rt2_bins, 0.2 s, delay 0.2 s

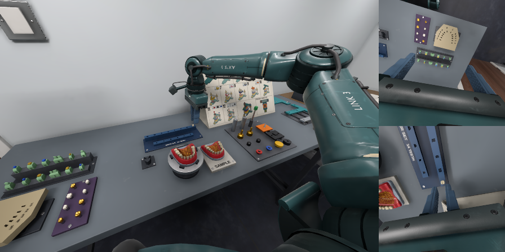R 524 -234 60, 0 0 -100, 100 0 0, 16. L 380 268 257, 0 0 -100, 0 100 0, 110. Base. Head -23 35. Camera 111 -34 346, 75 -32 -57, -39 -92 0

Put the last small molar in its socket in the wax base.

0 128 128 127 128 128 128 217 128 128 128 128 128 128 0 128 128 128 128 128
